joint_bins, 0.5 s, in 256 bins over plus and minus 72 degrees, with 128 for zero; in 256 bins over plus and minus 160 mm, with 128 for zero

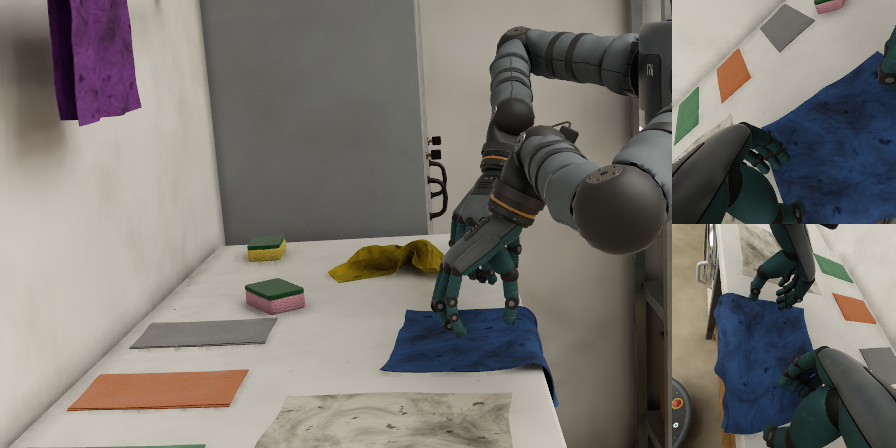R joints 106 50 -122 138 60 -45 49, 312 -69 72, -12 -6 -99, 63 76 -12, 45, tips 15 17 125, 21 77 125, 4 77 125, -12 78 122, -28 80 109. L joints 59 50 -77 139 40 -94 82, 345 112 54, -14 0 -99, -99 0 14, 46, tips 15 -17 124, 21 -77 125, 4 -78 126, -12 -78 121, -28 -80 110. Torso joints 770. Camera 380 1201 401, 13 -97 -19, -99 -11 -8

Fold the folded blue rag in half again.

122 131 132 131 115 118 152 121 128 128 128 128 128 128 128 128 128 128 128 128 128 128 128 126 134 129 130 127 134 126 122 128 128 128 128 128 128 128 128 128 128 128 128 128 128 128 128
